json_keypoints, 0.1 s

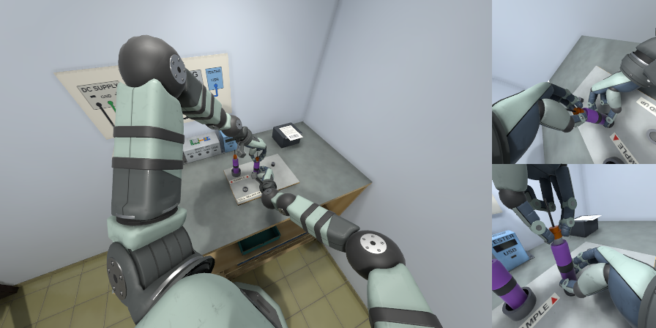R 513 313 43, 11 86 -49, 99 -13 0, 16, tips 14 25 104, 21 52 105, 5 54 105, -8 37 47. L 512 314 126, 0 0 -100, -87 49 0, 10, tips 14 -28 104, 20 -50 105, 4 -51 105, -8 -34 51. Base. Head 39 47. Camera 115 53 611, 53 42 -74, 63 -78 0
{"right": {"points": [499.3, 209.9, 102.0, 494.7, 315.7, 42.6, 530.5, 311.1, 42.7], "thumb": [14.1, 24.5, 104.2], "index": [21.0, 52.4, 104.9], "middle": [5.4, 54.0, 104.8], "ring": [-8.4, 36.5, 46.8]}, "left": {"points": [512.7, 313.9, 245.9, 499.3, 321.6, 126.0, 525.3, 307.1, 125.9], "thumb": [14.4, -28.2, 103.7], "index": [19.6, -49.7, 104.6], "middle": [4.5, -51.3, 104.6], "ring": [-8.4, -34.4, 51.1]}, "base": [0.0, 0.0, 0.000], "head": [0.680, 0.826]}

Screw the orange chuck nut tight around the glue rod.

{"right": {"points": [499.3, 210.2, 99.5, 501.6, 315.0, 40.1, 522.8, 312.3, 40.1], "thumb": [15.2, 52.6, 92.1], "index": [17.4, 35.4, 97.8], "middle": [4.7, 41.1, 99.8], "ring": [-8.4, 36.6, 46.7]}, "left": {"points": [513.4, 315.3, 245.7, 499.3, 321.8, 125.7, 527.1, 308.2, 125.6], "thumb": [14.5, -28.0, 103.5], "index": [19.5, -50.5, 104.8], "middle": [5.0, -51.7, 104.6], "ring": [-8.4, -34.5, 52.0]}, "base": [-0.1, -0.1, 0.000], "head": [0.678, 0.827]}
